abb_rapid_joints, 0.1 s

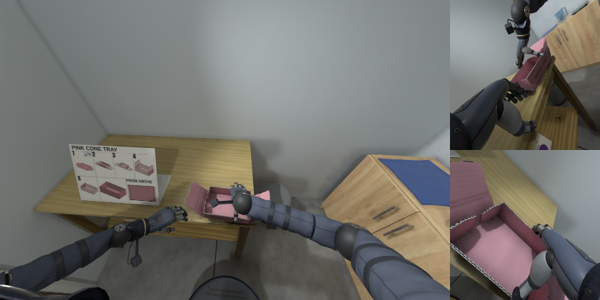R joints 40 22 -79 97 10 -73 73, 471 -13 849, -4 0 -100, 99 11 -4, 96, tips 15 -36 107, 21 129 107, 4 130 108, -12 131 105, -30 124 85. L joints -13 62 -34 106 133 -13 -99, 361 227 851, 25 -30 -92, -57 72 -39, 53, tips 15 -13 124, 21 -81 125, 4 -81 125, -12 -82 122, -27 -84 110. Torso joints 826. Base. Camera 130 6 1541, 72 6 -70, 8 -100 0
T_ROB_R: MoveAbsJ [39.6,21.6,-79.4,96.7,10.2,-72.9,72.7], vmax, fine, tool0;
T_ROB_R: g_MoveTo 96.0;
T_ROB_R: Set_thumb [15.2,-36.3,107.0];
T_ROB_R: Set_index [21.4,129.4,107.3];
T_ROB_R: Set_middle [4.0,130.4,108.3];
T_ROB_R: Set_ring [-12.2,130.5,104.8];
T_ROB_R: Set_little [-30.2,123.8,85.0];
T_ROB_L: MoveAbsJ [-13.4,62.0,-33.9,106.5,133.4,-13.5,-99.1], vmax, fine, tool0;
T_ROB_L: g_MoveTo 52.8;
T_ROB_L: Set_thumb [15.2,-13.0,124.2];
T_ROB_L: Set_index [21.1,-80.5,125.1];
T_ROB_L: Set_middle [4.0,-81.1,125.2];
T_ROB_L: Set_ring [-12.4,-81.8,121.7];
T_ROB_L: Set_little [-27.3,-84.1,109.6];
Set_torso [825.7];
Set_base [0.0,0.0,0.0];

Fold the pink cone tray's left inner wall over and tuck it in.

T_ROB_R: MoveAbsJ [39.3,21.5,-79.7,96.0,9.5,-72.2,72.9], vmax, fine, tool0;
T_ROB_R: Set_thumb [14.9,-35.7,107.7];
T_ROB_R: Set_index [21.9,126.7,109.2];
T_ROB_R: Set_middle [4.1,129.9,108.8];
T_ROB_R: Set_little [-30.4,124.8,83.5];
T_ROB_L: MoveAbsJ [-3.9,61.5,-35.7,96.9,131.9,-29.3,-98.9], vmax, fine, tool0;
T_ROB_L: g_MoveTo 52.9;
T_ROB_L: Set_thumb [15.3,-12.8,124.2];
T_ROB_L: Set_index [21.1,-80.7,125.1];
T_ROB_L: Set_middle [4.0,-80.7,125.2];
T_ROB_L: Set_ring [-12.4,-81.6,121.7];
T_ROB_L: Set_little [-27.1,-83.8,109.2];
